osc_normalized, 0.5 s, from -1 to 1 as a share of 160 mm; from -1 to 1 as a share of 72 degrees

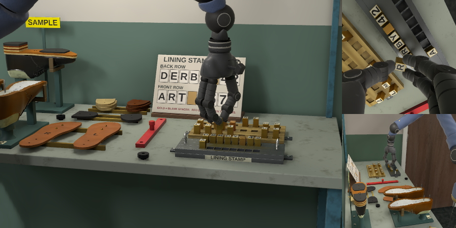R 421 -801 895, 4 -1 -100, -66 75 -3, 12, tips 0 -18 177, 15 16 177, -15 18 179. Base. Camera -1084 -784 1294, 96 7 -25, 7 -100 -1

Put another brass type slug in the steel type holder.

[-0.366, 0.106, -0.018, -0.035, -0.002, 0.614, 1.00, 0.000, 0.000, 0.000, 0.000, 0.000, 0.000, 0.000, 0.000, 0.000, 0.000, 0.000, 0.000]
